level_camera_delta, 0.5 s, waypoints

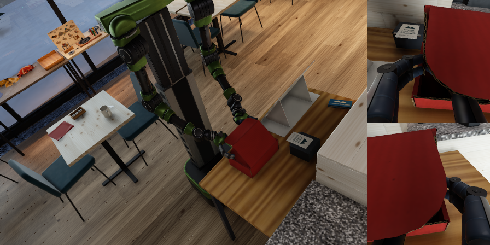R -71 1163 923, 57 35 -74, -79 0 -61, 0, tips 0 8 140, 12 22 145, -12 24 146. L 74 1163 1059, 63 35 -69, -73 0 -68, 0, tips 0 1 144, 12 -15 146, -12 -14 145. Base. Camera 2102, -21 66 72, 95 30 0

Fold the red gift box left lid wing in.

R499501500500500500508t500494501i500505500m500506500 L499501500501500501500t500490493i500513496m500505498 B500499500
